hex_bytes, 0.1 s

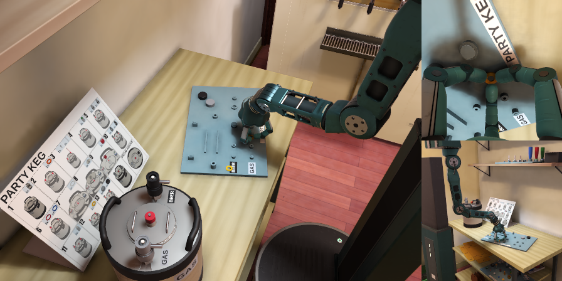R 141 894 842, 0 100 0, 44 0 -90, 15, tips 0 -17 137, 13 8 138, -13 8 137. Base. Camera 1705, 0 73 68, 100 0 0

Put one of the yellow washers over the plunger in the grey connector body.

800800800800800800FFF80080C7FB80080080080D7F97FA800800800
